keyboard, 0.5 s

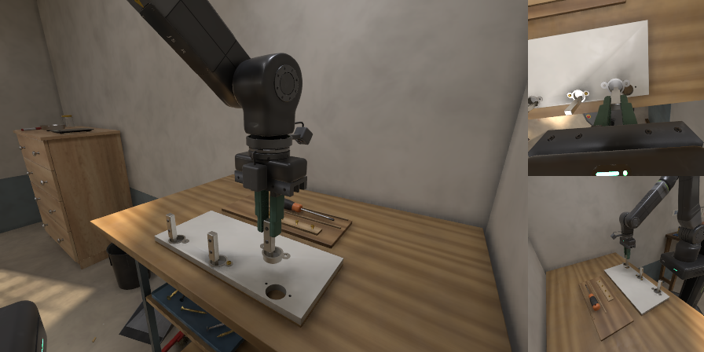R 7 197 368, -1 100 1, 77 1 -64, 16. Base. Camera 1120, 0 28 96, 100 1 0

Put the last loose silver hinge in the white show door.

> d4 f23 s33 q2 x16
